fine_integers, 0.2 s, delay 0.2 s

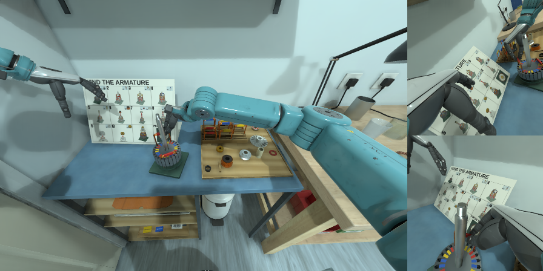R 595 42 969, -3 54 -84, 99 13 4, 0, tips 15 38 124, 16 53 126, 6 45 63. L 666 290 1067, -5 -14 -99, -68 73 -7, 96, tips 15 12 123, 21 -106 124, 4 -106 125. Base. Head -12 42. Camera 177 -17 1302, 73 -15 -67, -21 -98 0
59479,4178,96947,-17596,-20263,-5659,0,1520,3798,12442,1639,5281,12562,643,4473,6280,66608,28974,106669,11083,-28261,1721,9600,1516,1200,12309,2119,-10566,12424,411,-10620,12530,0,0,0,-2095,7338

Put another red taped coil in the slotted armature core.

59500,4176,93426,-17594,-20253,-5664,0,1629,4621,12202,1752,4417,12260,643,4477,6275,66614,28968,106661,11083,-28259,1721,9600,1516,1200,12309,2119,-10566,12424,411,-10620,12530,-1,-11,0,-2093,7337
